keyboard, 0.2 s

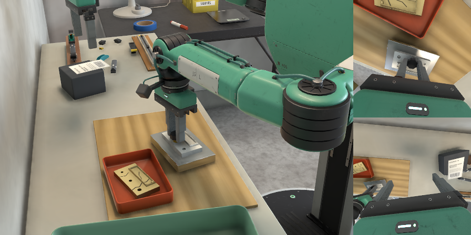R -250 357 1120, 0 100 0, -47 0 88, 110. L -18 540 924, 0 100 0, -56 0 83, 27. Camera 604, -1 47 88, 100 3 0

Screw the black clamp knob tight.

L> e24 x10
